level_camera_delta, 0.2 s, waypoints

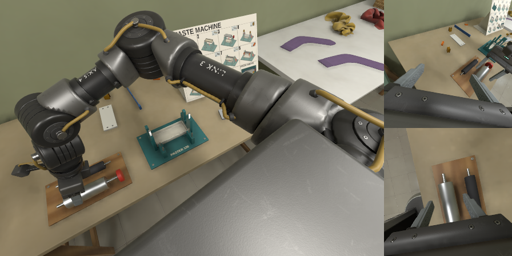R -347 518 145, -29 94 -17, -51 0 86, 70. L -564 402 105, 26 57 78, 95 0 -32, 110. Base. Camera 1392, 0 81 58, 100 0 0

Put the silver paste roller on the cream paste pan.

R500527500500500500486 L500500500 B500500500
